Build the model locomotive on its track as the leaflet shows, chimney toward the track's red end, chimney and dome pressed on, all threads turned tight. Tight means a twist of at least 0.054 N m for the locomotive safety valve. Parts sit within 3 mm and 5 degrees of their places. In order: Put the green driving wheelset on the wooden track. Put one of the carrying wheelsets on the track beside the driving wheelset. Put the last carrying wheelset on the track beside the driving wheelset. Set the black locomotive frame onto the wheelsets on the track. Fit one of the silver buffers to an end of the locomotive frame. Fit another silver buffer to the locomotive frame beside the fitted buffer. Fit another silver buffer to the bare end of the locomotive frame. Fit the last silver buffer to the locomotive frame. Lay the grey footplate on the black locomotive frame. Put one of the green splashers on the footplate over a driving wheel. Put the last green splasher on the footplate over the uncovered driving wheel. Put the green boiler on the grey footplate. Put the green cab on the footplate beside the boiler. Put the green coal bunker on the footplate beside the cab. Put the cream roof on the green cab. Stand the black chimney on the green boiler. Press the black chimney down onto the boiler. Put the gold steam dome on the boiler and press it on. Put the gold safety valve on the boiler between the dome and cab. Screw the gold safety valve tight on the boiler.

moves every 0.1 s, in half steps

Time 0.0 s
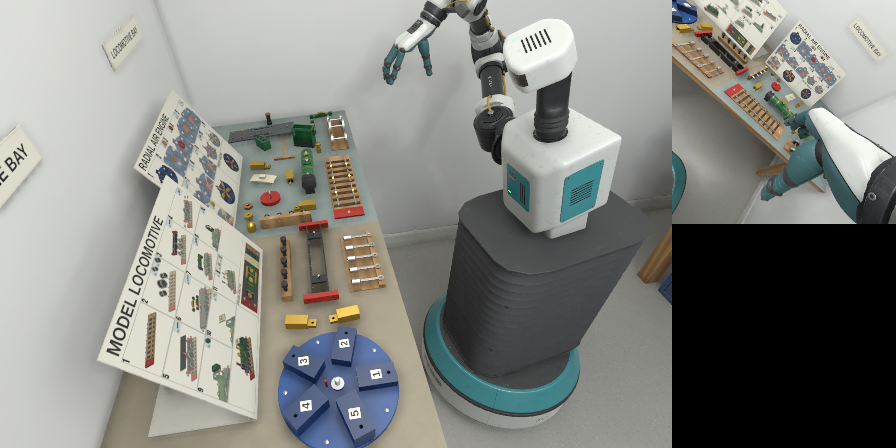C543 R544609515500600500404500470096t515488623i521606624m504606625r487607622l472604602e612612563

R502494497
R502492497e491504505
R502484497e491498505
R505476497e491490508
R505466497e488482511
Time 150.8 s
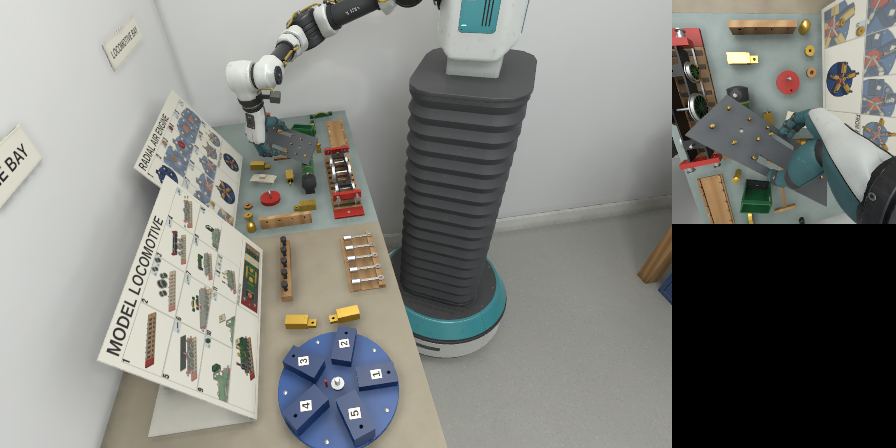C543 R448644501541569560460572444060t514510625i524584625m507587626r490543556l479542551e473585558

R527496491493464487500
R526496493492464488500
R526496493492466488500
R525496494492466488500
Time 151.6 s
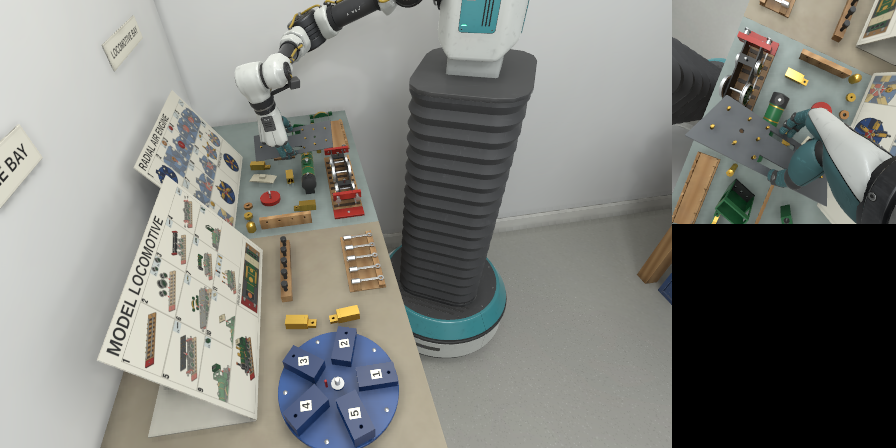C543 R457644498520572567506567426060t514510625i524584625m507587626r490543556l479542551e473586558

R528496494489464488500
R526494493489464488500
R526494493487464487500
R529494492487464487500
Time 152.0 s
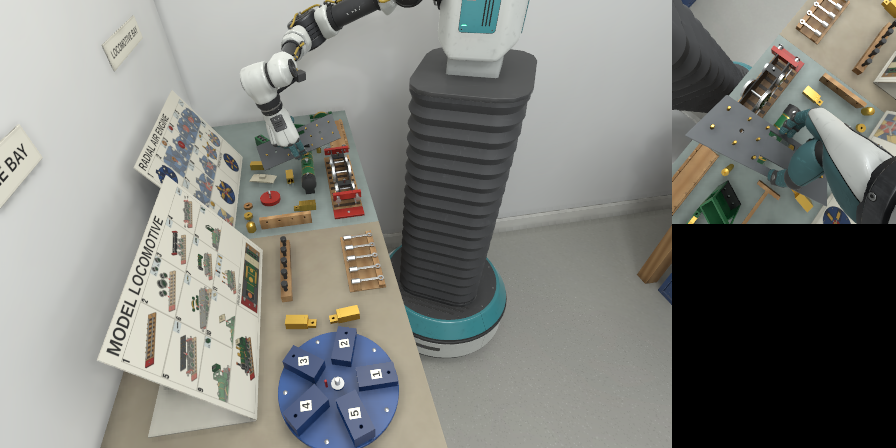C543 R461643497509576564531559426060t514510625i524584625m507587626r490543556l479542551e473586558

R528494494489464488500
R526496493487466490500
R525496492486466489500
R525496494486468489500
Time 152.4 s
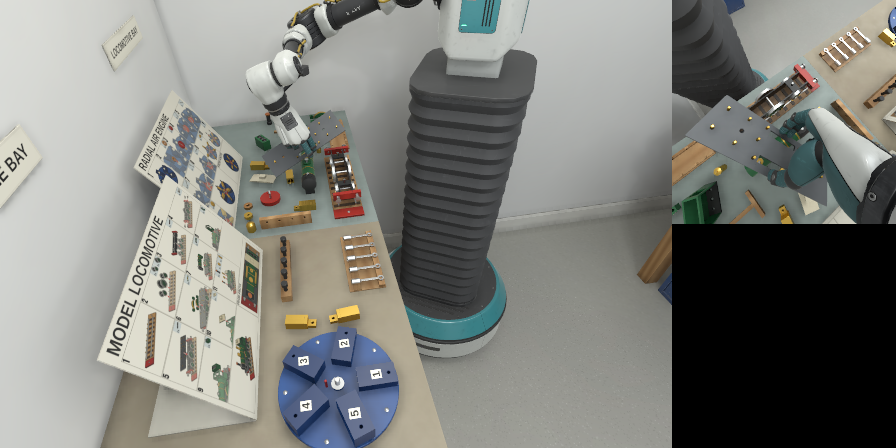C543 R466643496500581558554549431060t514510625i524584625m507587626r490543556l479542551e473586559

R525496494487468490500
R528494494486466489500
R529494492484464488500
R529494492484464488500
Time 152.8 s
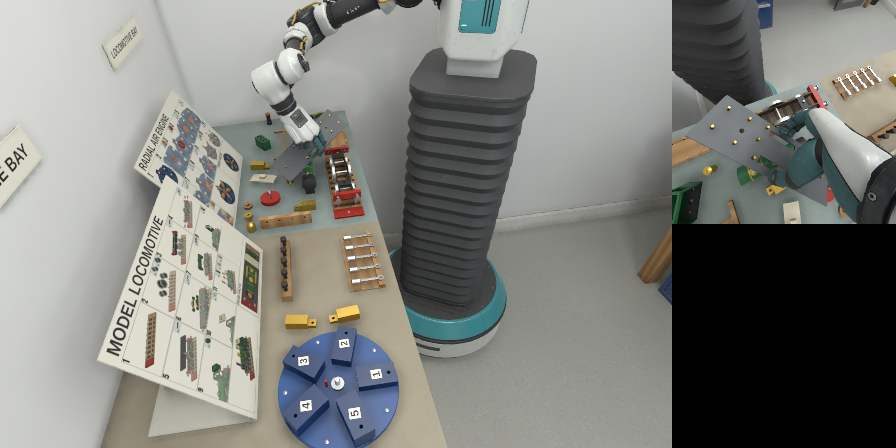C543 R471643494494587549573537442060t514510625i524584625m507587626r490543556l479542551e473584559

R529494492486466489500
R529494492485466490500
R529496492483466489500
R529496492482466488500
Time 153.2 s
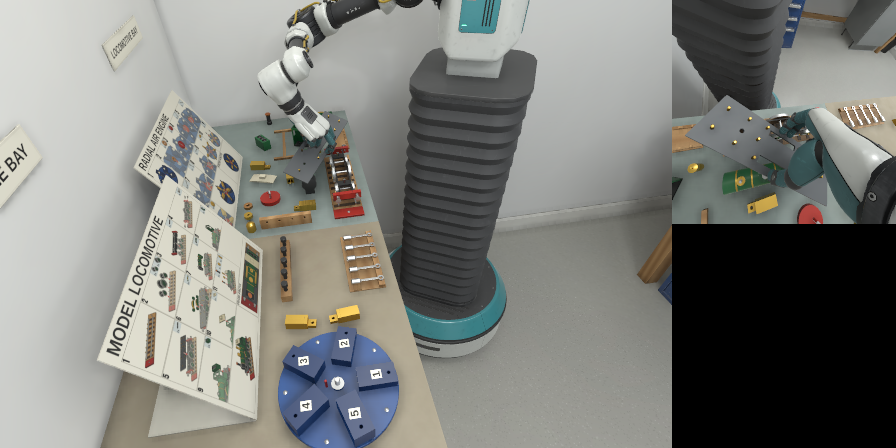C543 R476643493490593536587525459060t514510625i524584625m507587626r490543556l479542551e473585559

R530496491483466486500
R532494492483466489500
R532496492482466488500
R531496494482468488500
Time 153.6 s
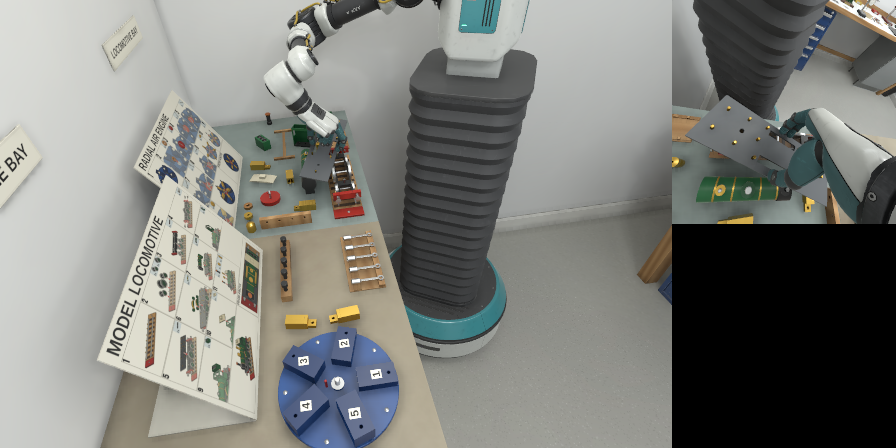C543 R482643491492597522597513479060t514510625i524584625m507587626r490543556l479542551e473585560

R530496491482468488500
R530498491482468488500
R530504491482468488500
R529512492483470489500
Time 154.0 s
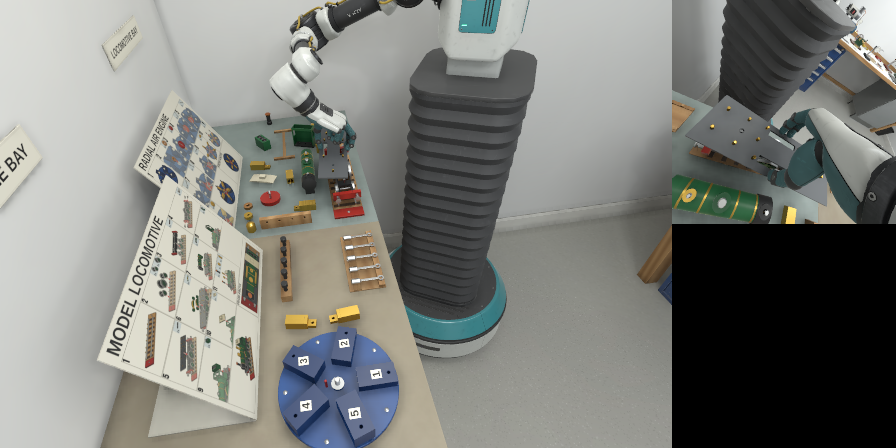C543 R488644489497600508600503500060t514510625i524584625m507587626r490543556l479542551e475588559

R525524494486474492500
R519534495489480494500
R514536496492488497500
R507530498497494498500
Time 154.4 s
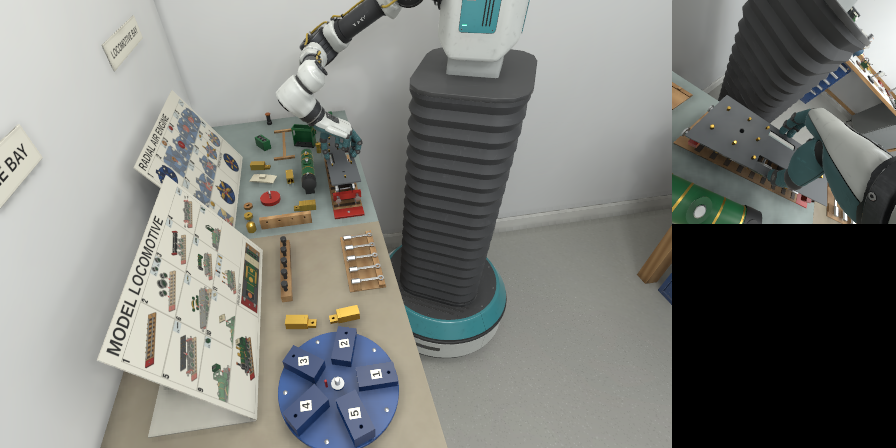C543 R492651488500600500599500512060t514510625i524584625m507587626r490543556l479542551e481599558

R501518498
hold
hold
hold
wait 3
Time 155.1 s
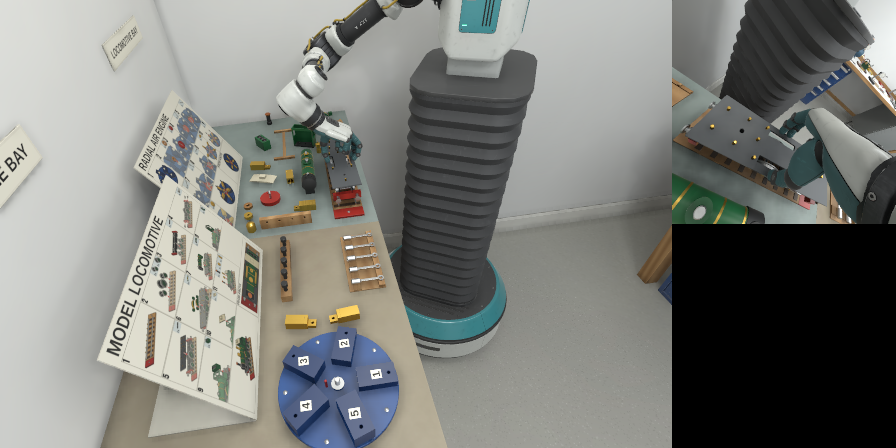C543 R492653488501600500599499513060t514510625i524584625m507587626r490543556l479542551e483603558

R502498497
hold
hold
R501496498
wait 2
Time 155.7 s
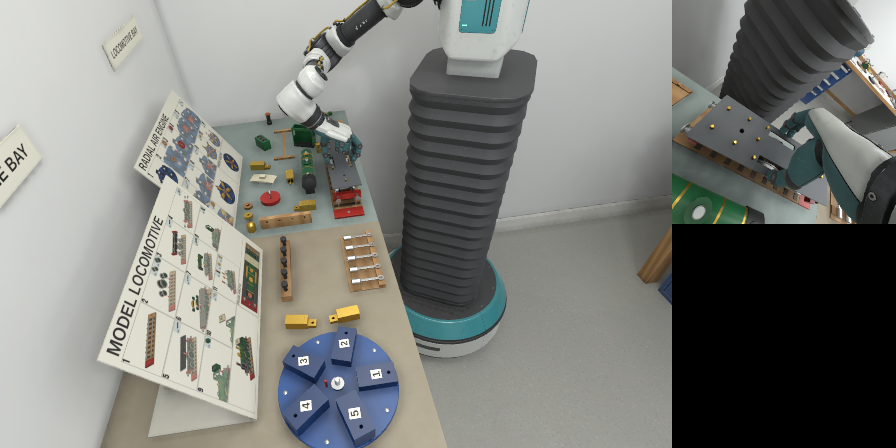C543 R492653488501600500599499513060t514510625i524584625m507587626r490543556l479542551e483603558

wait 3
R501498498
R503504500499502502500
R503508500497502500500
R503508502
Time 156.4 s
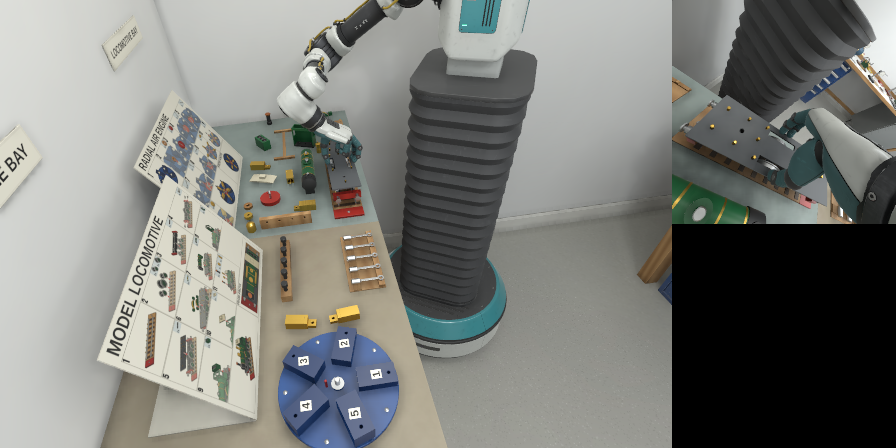C543 R492655488501600499599500512060t514510625i524584625m507587626r490543556l479542551e484603558

R503508502498502499500
R503508500
R501506498
hold
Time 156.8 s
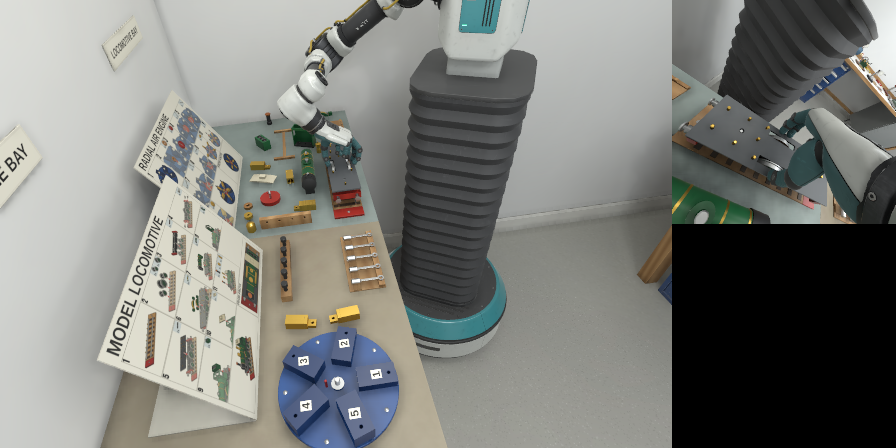C543 R492657488501600499599499511060t514510625i524584625m507587626r490543556l479542551e484604559

hold
hold
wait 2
R502498497
R504502498
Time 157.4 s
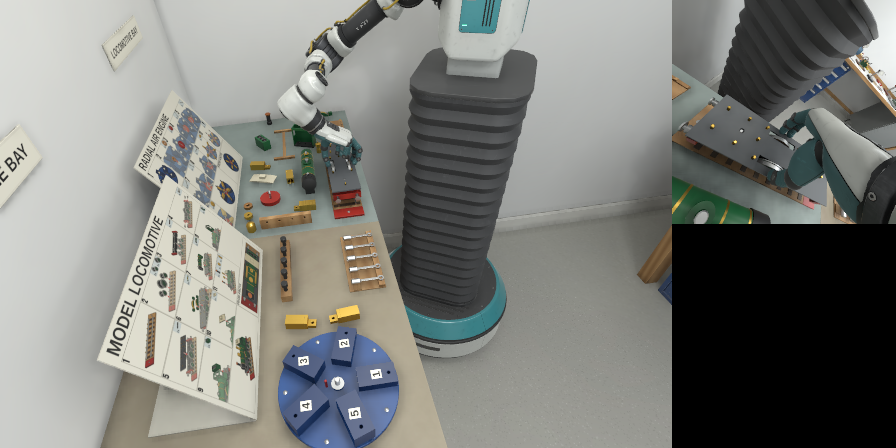C543 R492657488501600499599499511060t514510625i524584625m507587626r490543556l479542551e485604559

R504506498
R503506500
R501504498
R501504498
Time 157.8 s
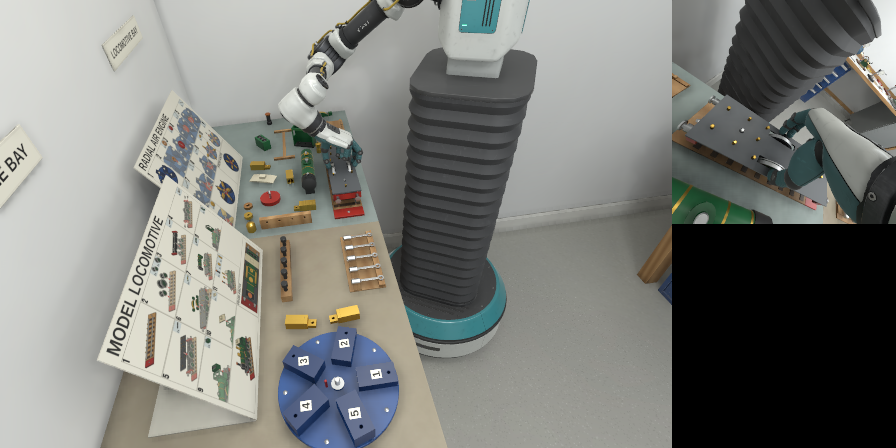C543 R492659488501600499599499511060t514510625i524584625m507587626r490543556l479542551e486606559

R501504498
hold
R501496498
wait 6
R503498500r499501499
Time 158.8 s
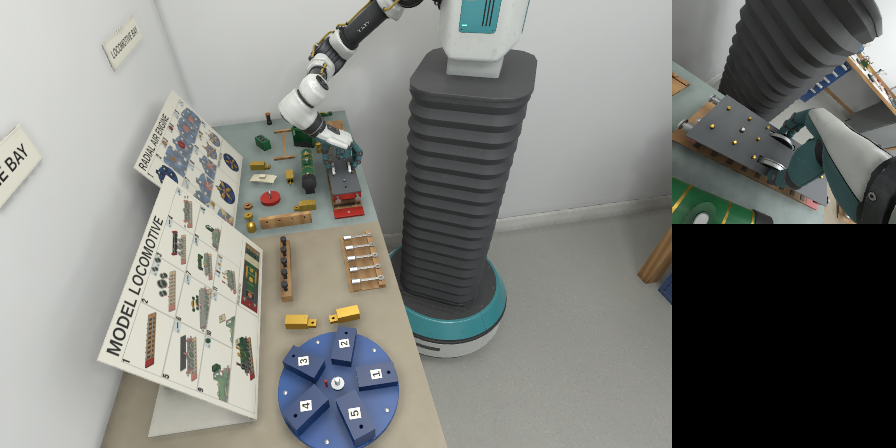C543 R492659488501600499599499511060t514510625i524584625m507587626r490543556l479542551e487607558

Rt502518498i499493500m499490498r500500501l501499501
Rt501505500i499500500m499497499r500498504l501498505
Rt501495500i500505500m500503500r500499506l500499505
Rt501493500i500506500m500504500r500499504l500499504
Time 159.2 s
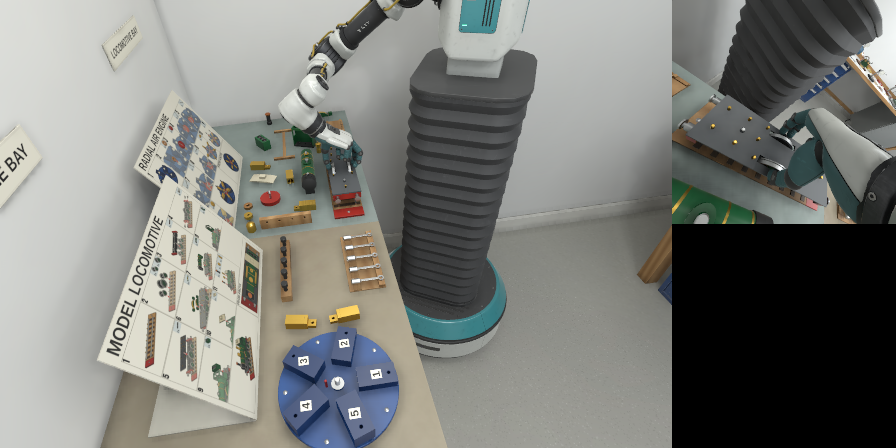C543 R492659488501600499599499511061t514510625i523585626m506587625r490541560l479540555e487607558

Rt501492500i501507500
Rt501493499i500503500m500502500r500500502l500500502
Rr500500502l500500502
Rt500499500
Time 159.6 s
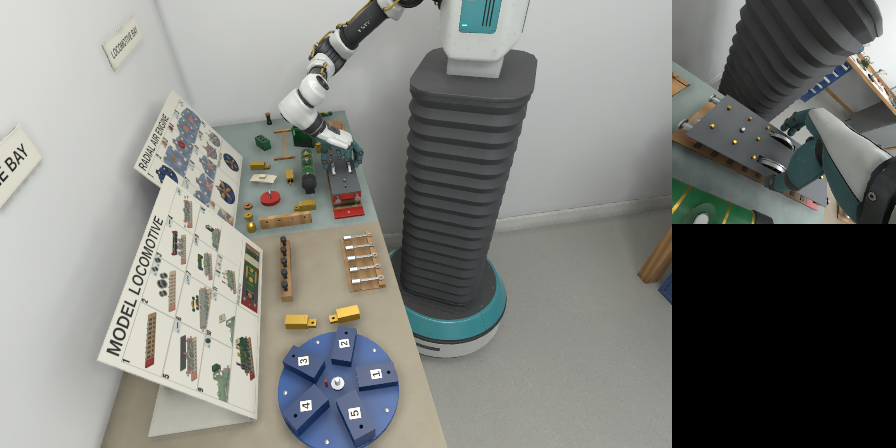C543 R492659488501600499599499511074t515501624i524591626m506591625r490541563l478540557e487607558

Rt500502500i500499500r500500502
R501494498l500499501
R501478498
R501458498r500499501
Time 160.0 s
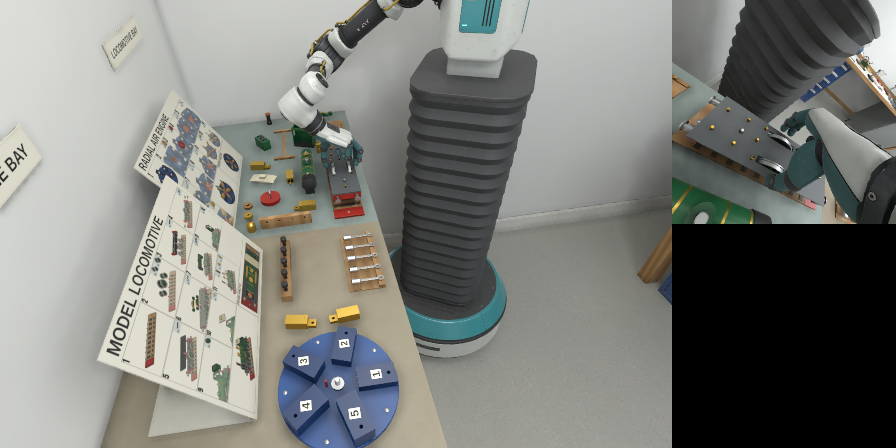C543 R492657488501600499599499511072t515503624i524590626m506591625r490541565l478539559e485605559

R502452497l501500501
R502460497r500499501
R502476497
hold
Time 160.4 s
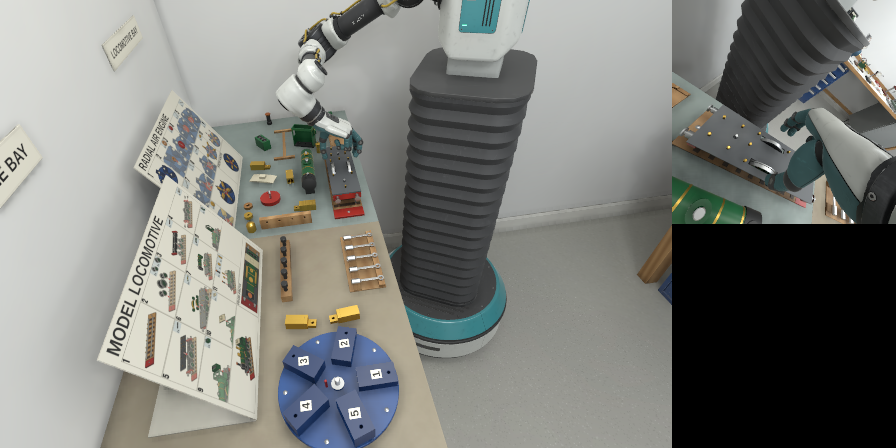C543 R492650488501600499599499511072t515503624i524590626m506591625r490540566l479539560e480597560

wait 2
Ri500501500m500499500
Rt499497500i498504500m499490498
Rt499491500i495510500m498469484
Rt500487500i493513499m499456461
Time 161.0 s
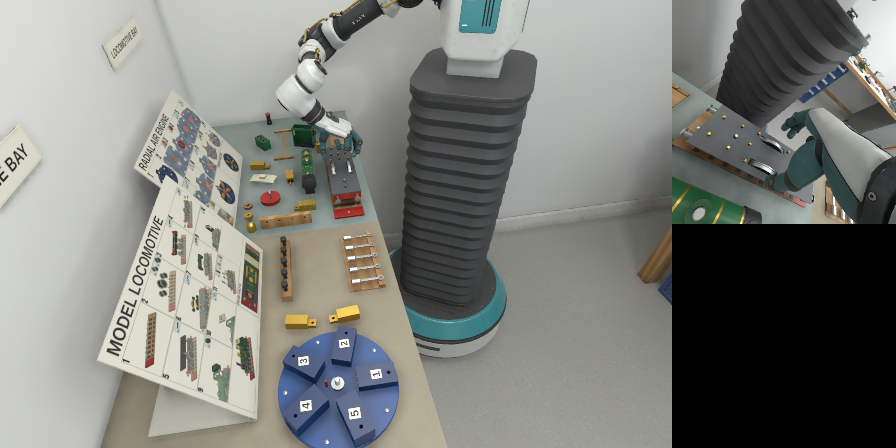C543 R492651488501600499599499511071t515500624i522595626m505578622r490540566l479539560e480597560

Rt500488499i493511498m501466455
Rm501484469
Rt500497499i498502499
Rm500499494
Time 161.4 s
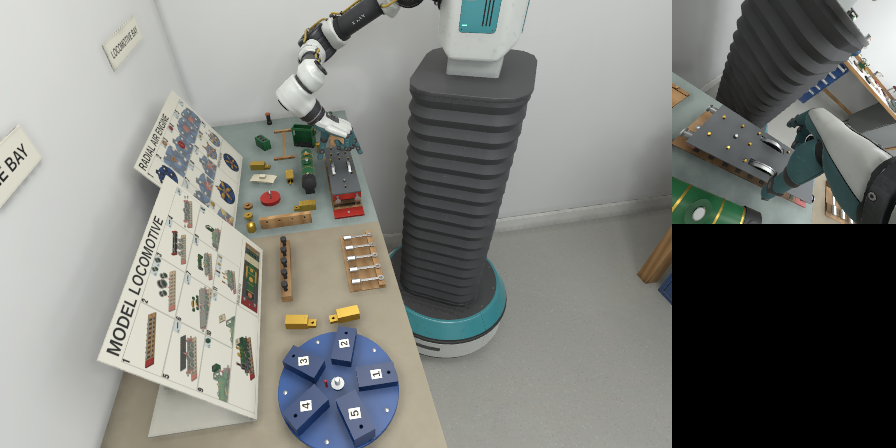C543 R492651488501600499599499511071t515488623i515606624m506544579r490540566l479539560e480597560

hold
B499502497
B497507488
B494515473
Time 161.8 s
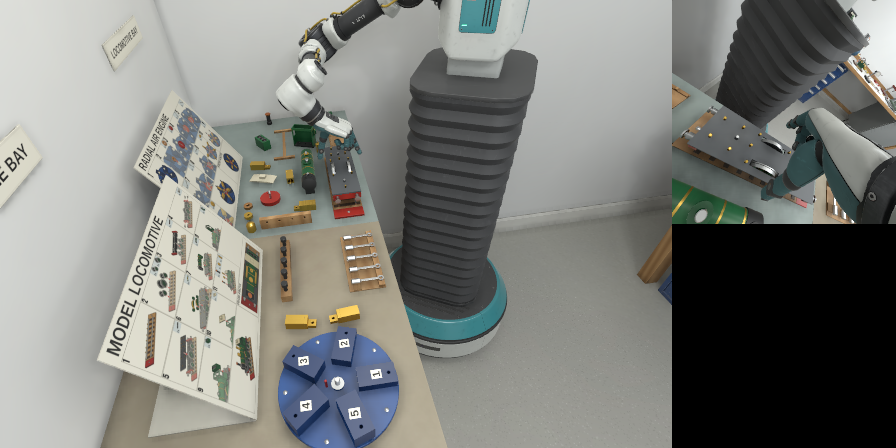C543 R492651489501600499600499510071t515488623i515604624m506544575r490540566l479539560e482597561

B492524459
B489531447
B487537437
B486541430
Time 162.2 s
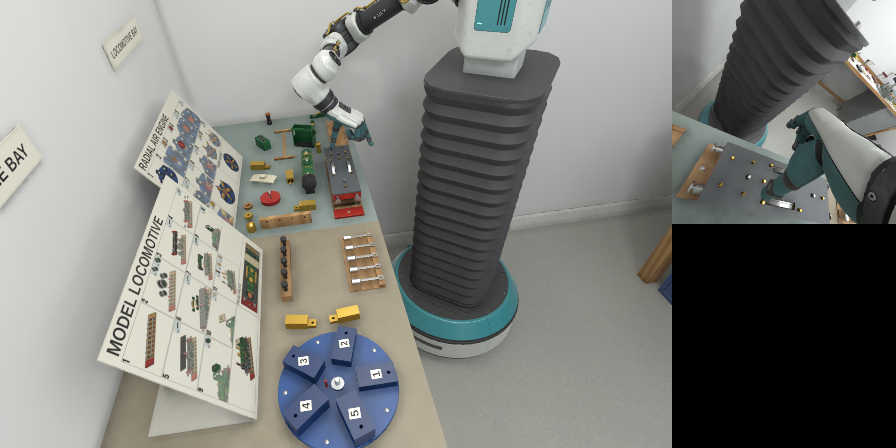C543 R503650503501600498600499494071t515488623i515604624m506544575r490540566l479539560e503598575

B486543427
B487542427
B488540431
R497500498 B488535439
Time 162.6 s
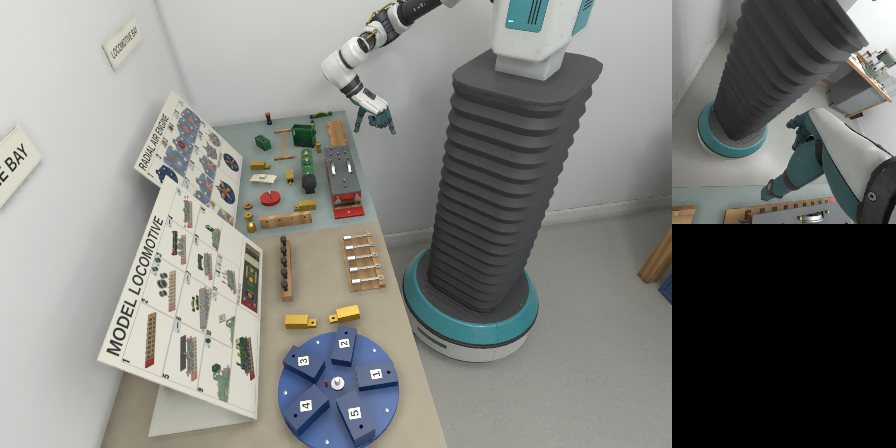C543 R522650519500600498596499473071t515488623i515604624m506544575r490540566l479539560e536597590

B490530448
B492523459
B494515473
B497506488
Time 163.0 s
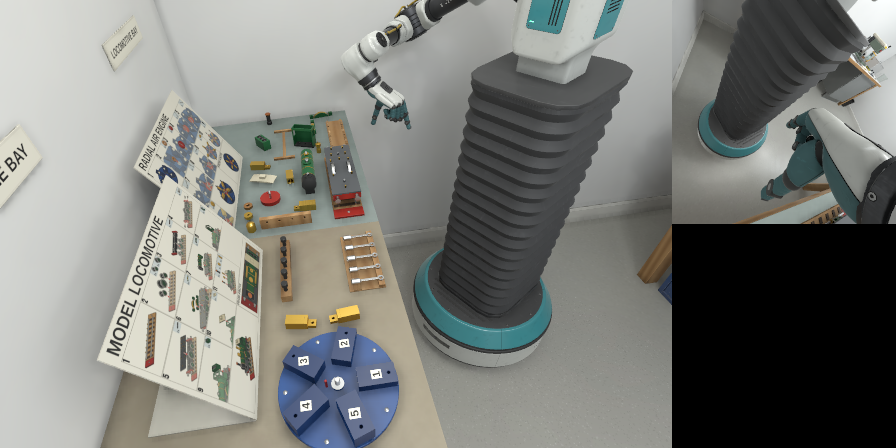C543 R533650527500600498592499461071t515488623i515604624m506544575r490540566l479539560e557597596

hold
hold
hold
hold
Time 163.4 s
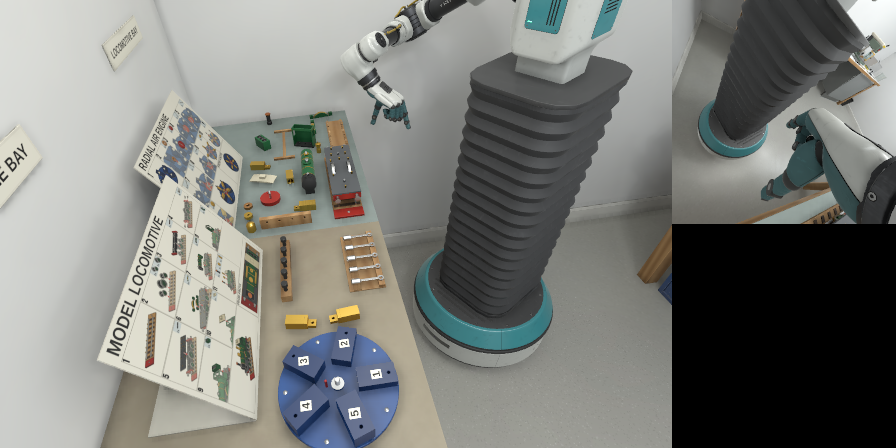C543 R533651528500600498592499461071t515488623i515604624m506544575r490540566l479539560e558597596

hold
hold
hold
hold
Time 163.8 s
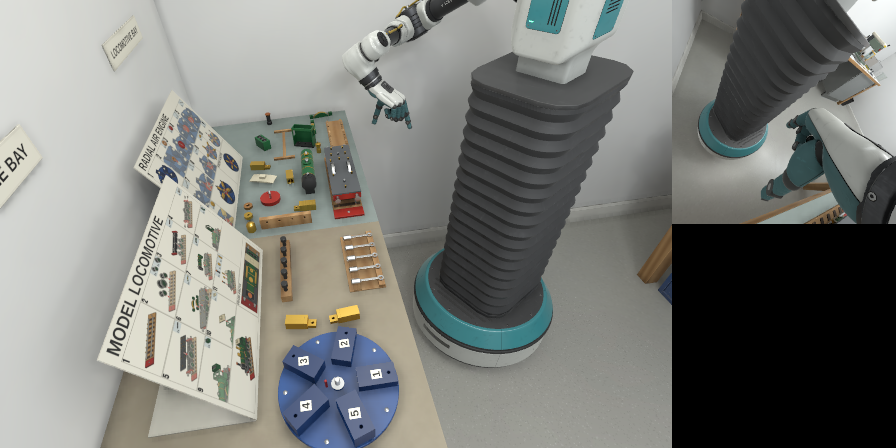C543 R534650527500600498592499461071t515488623i515604624m506544575r490540566l479539560e558597596

hold
hold
hold
hold
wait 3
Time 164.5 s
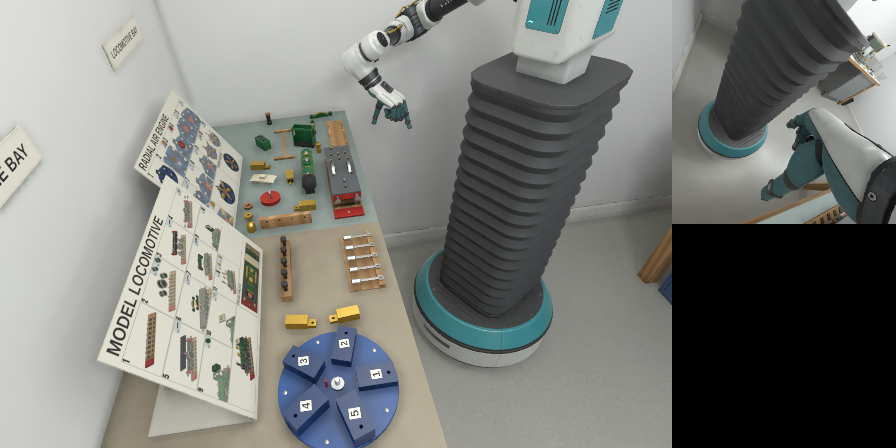C543 R533651527500600498592499461071t515488623i515604624m506544575r490540566l479539560e558597596

R494498501504508501500
R489498504509516502500
R480498509513524503500
R474498513516530502500
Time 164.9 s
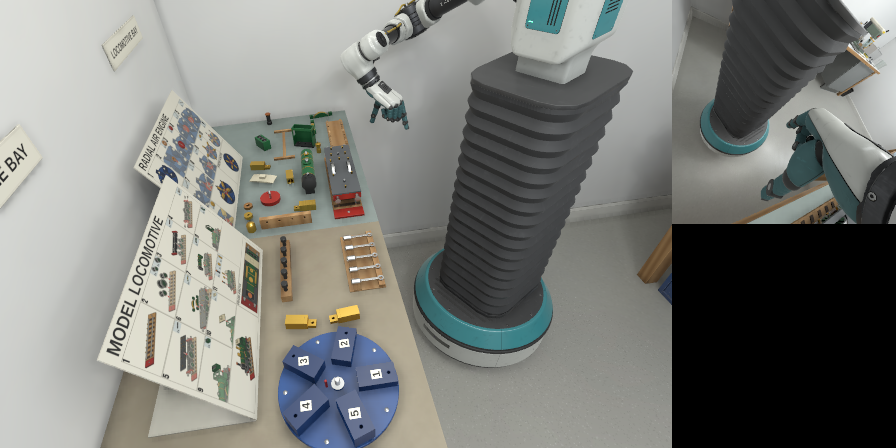C543 R531651529499600503588502452071t515488623i515604624m506544575r490540566l479539560e557595597

R472498513519534502500
R472498513519536502500
R470498512517536504500
R469498513517536504500
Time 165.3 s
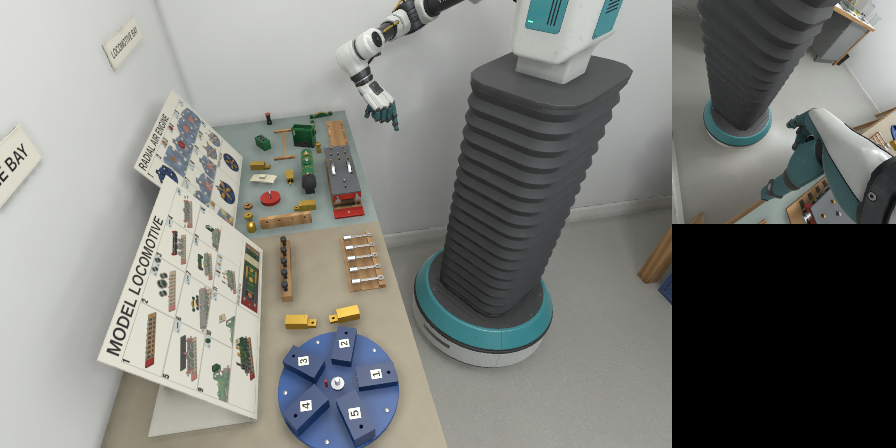C543 R525651532500599516573511433071t515488623i515604624m506544575r490540566l479539560e556592598

R469498513519536505500
R469498513520536503500
R472498513519536502500
R472498513517536504500
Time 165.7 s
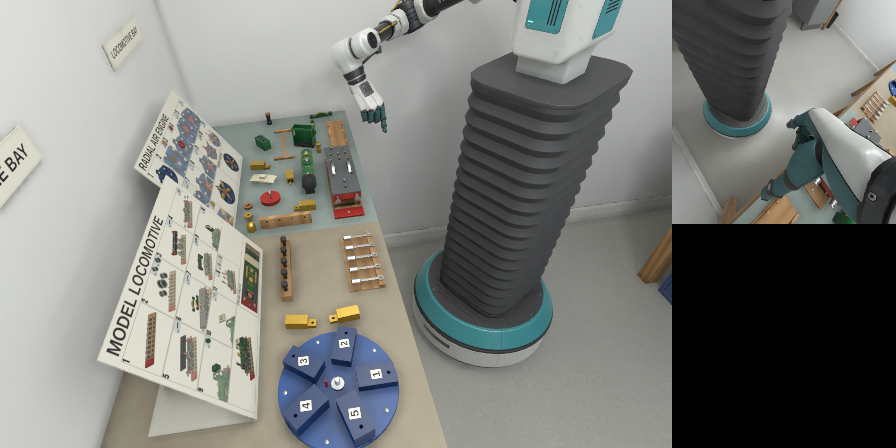C543 R519651536504596529554522419071t515488623i515604624m506544575r490540566l479539560e555592597

R470498515517536504500
R469498513517536504500
R472498513517536504500
R472498513517536504500
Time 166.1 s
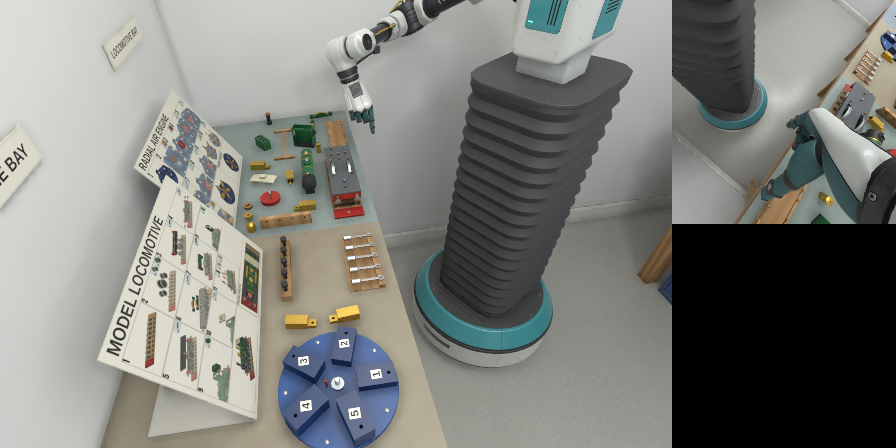C543 R512651540510592538531534411071t515488623i515604624m506544575r490540566l479539560e555593596

R474498513515536504500
R474498513515536504500
R474498513515536504500
R474498513515538504500
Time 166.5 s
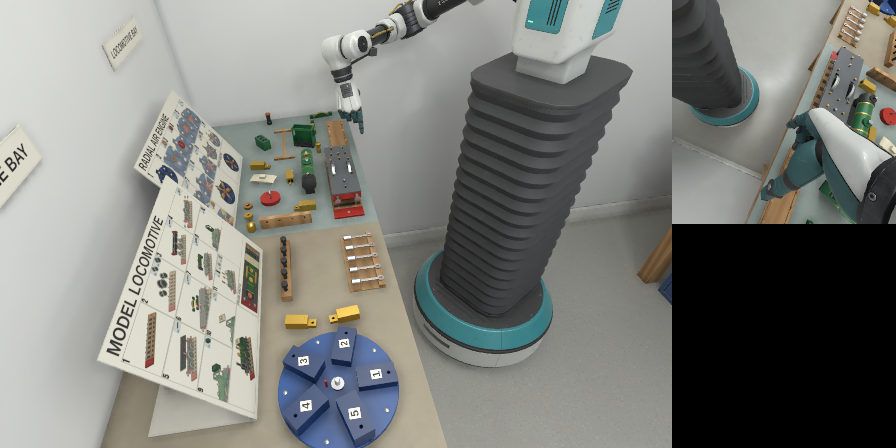C543 R507651543519588544507544410071t515488623i515604624m506544575r490540566l479539560e554595594

R476498514515538504500
R477498513513538506500
R477498513513538506500
R477498513513538506500
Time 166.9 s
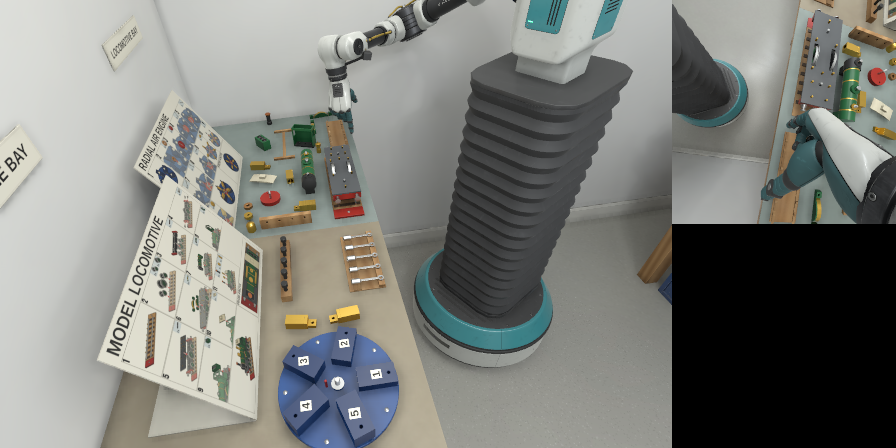C543 R502651546529584546481552416071t515488623i515604624m506544575r490540566l479539560e554596593

R479498514512538504500
R479498514511538506500
R479496514511538506500
R479496514511538506500
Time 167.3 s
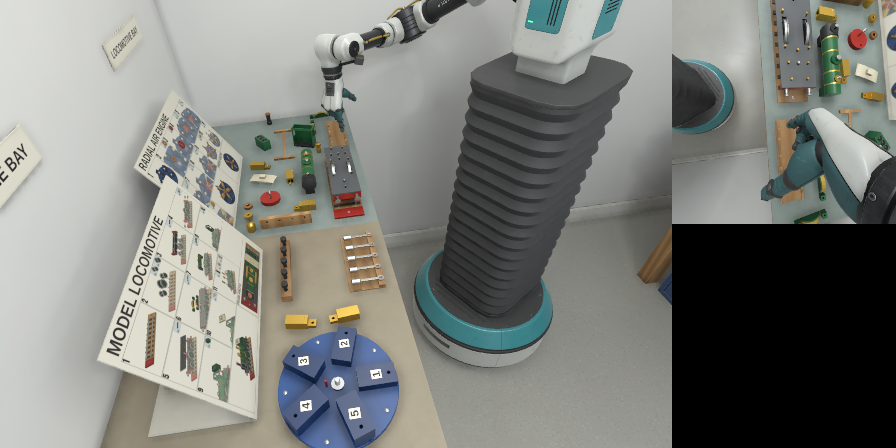C543 R498651549538582543458557429071t515488623i515604624m506544575r490540566l479539560e554597592

R480498512511538506500
R479498514512538507500
R479498514512538507500
R479496514511538506500
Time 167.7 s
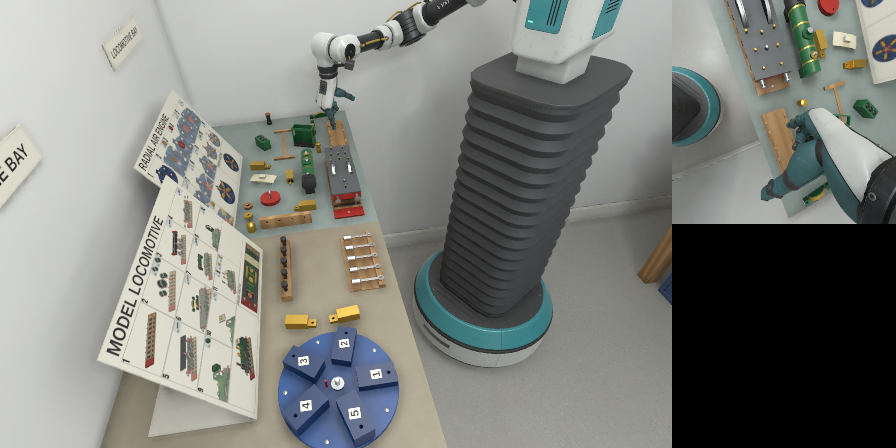C543 R494651552546581538439559448071t515488623i515604624m506544575r490540566l479539560e553599590

R480498515509538507500
R480496515511538509500
R482496516511538509500
R482496513509538507500
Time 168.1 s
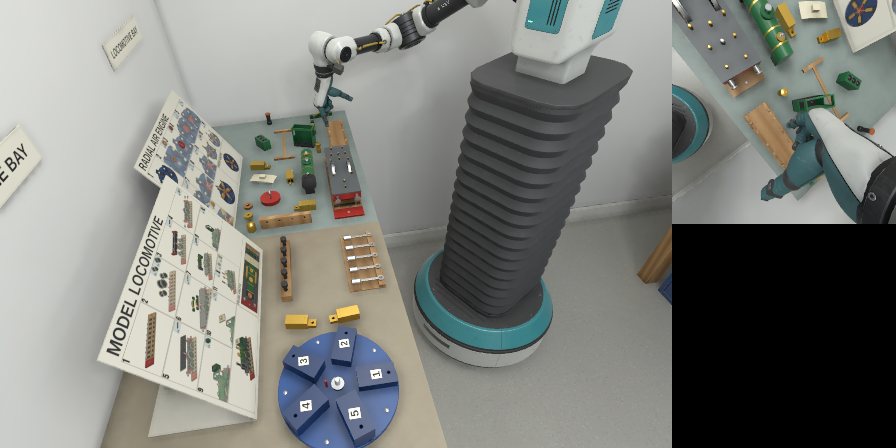C543 R489651555551581530424558471071t515488623i515604624m506544575r490540566l479539560e553601588

R482498513508538509500
R482498513510538510500
R483496515510538510500
R483496515508538512500
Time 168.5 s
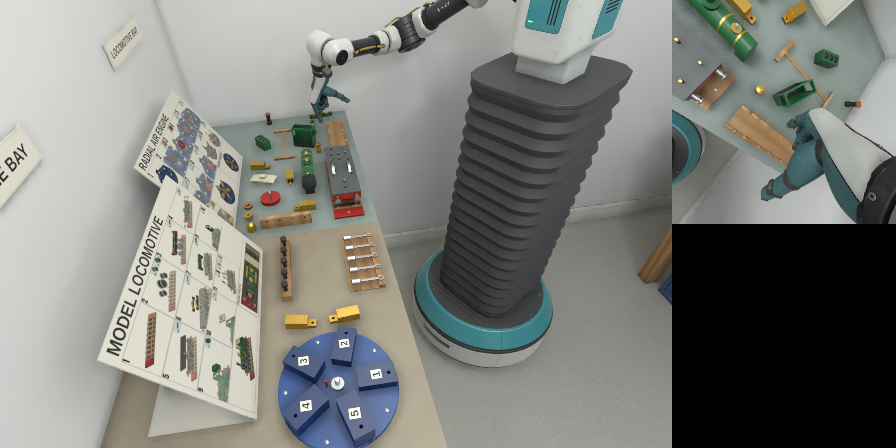C543 R486651558552583521416554496071t515488623i515604624m506544575r490540566l479539560e552602586

R483496515508538512500
R483496515507538511500
R483496515507538511500
R483496515508538512500
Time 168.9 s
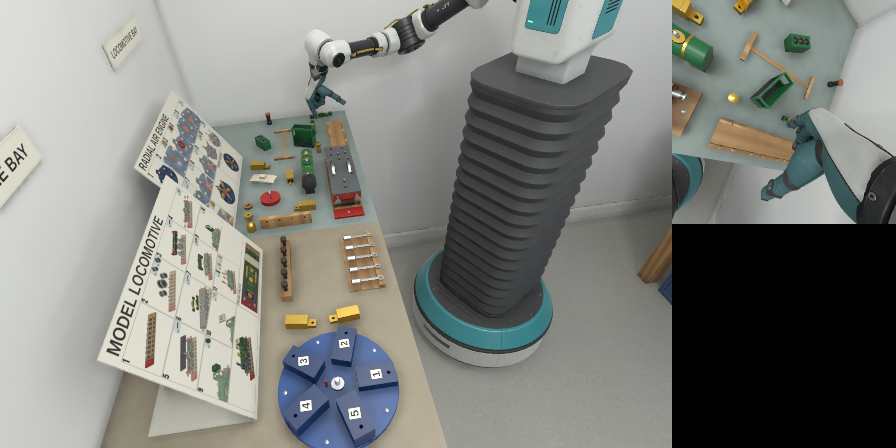C543 R481651561550586511415547522071t515488623i515604624m506544575r490540566l479539560e552603585

R485498516508536512500
R486500517510536513500
R486500517510536513500
R485500516509538515500
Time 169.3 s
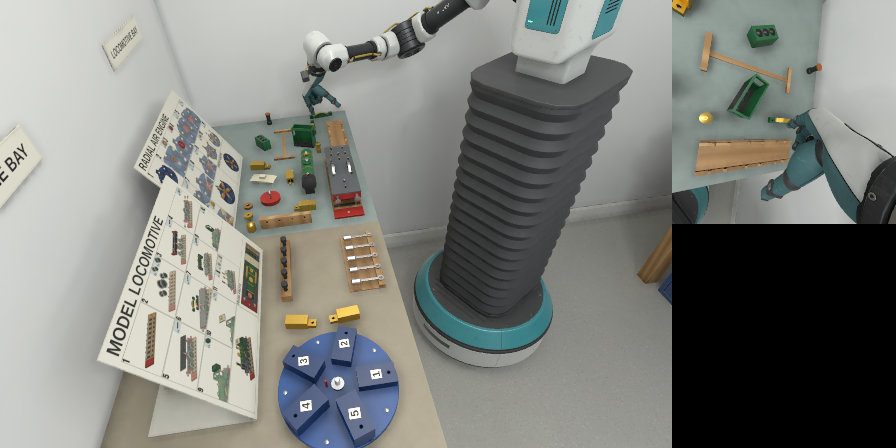C543 R478651564544589504420538546071t515488623i515604624m506544575r490540566l479539560e552606582

R485500516508536516500
R486502517508536516500
R486502517508536516500
R488504518508536516500
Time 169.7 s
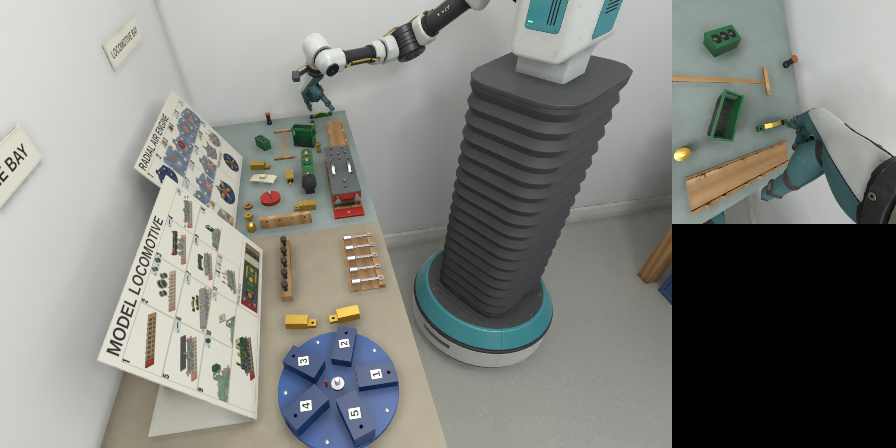C543 R474652567534594498431527567071t515488623i515604624m506544575r490540566l479539560e551607579

R488504518509536517500
R488506518509536517500
R489504517509536517500
R489506517509534517500
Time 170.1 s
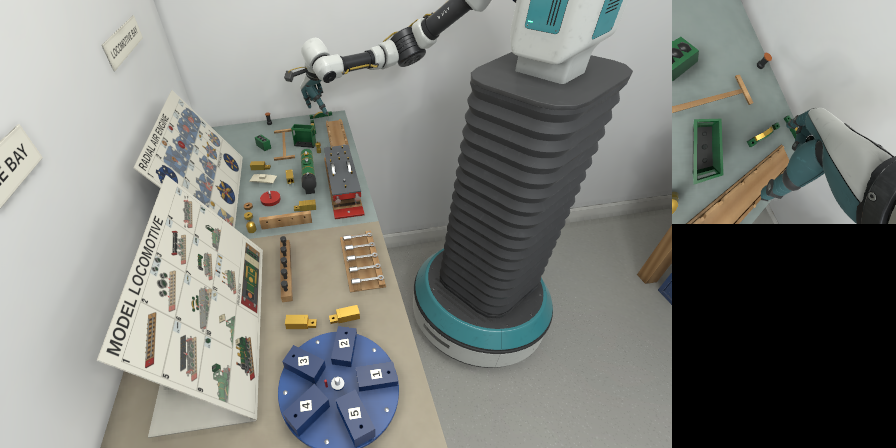C543 R471654571522597496448515584071t515488623i515604624m506544575r490540566l479539560e551610576

R488506516509534517500
R486506517511536519500
R489510517509534517500
R490514515509530517500
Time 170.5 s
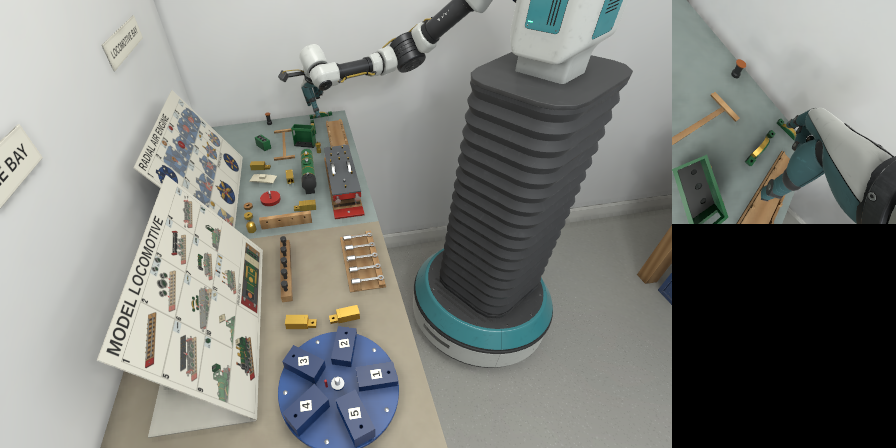C543 R467656575509600499469504595071t515488623i515604624m506544575r490540566l479539560e550612570

R495510509506520512500
R499502502
hold
hold
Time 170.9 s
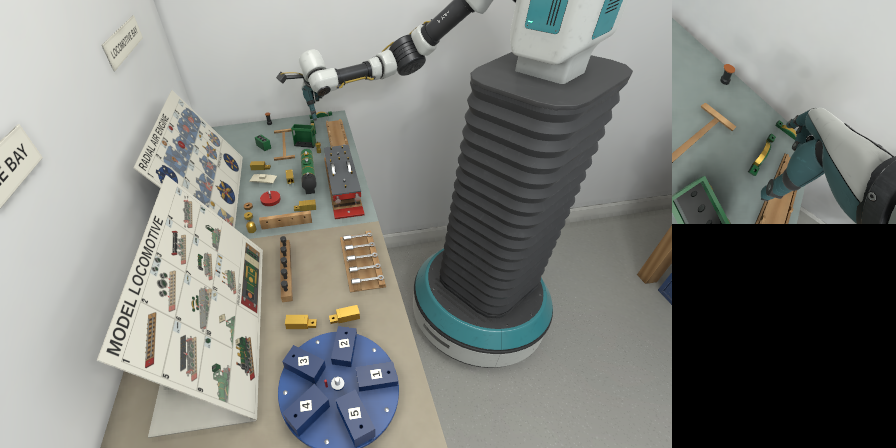C543 R466658576504600500478500597071t515488623i515604624m506544575r490540566l479539560e550613568

hold
hold
R503496500
R504496501
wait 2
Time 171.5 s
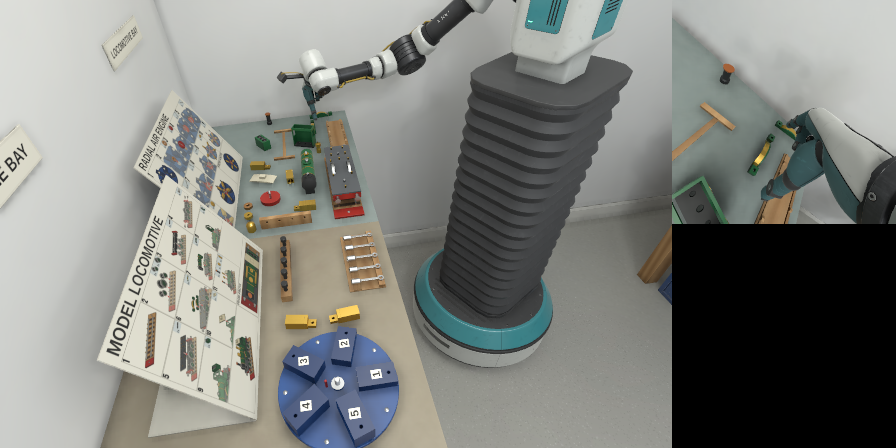C543 R466658576504600501478500597071t515488623i515604624m506544575r490540566l479539560e550613568

hold
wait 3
R499512504502508504500
R497530508504516508500
R496538505502514507500
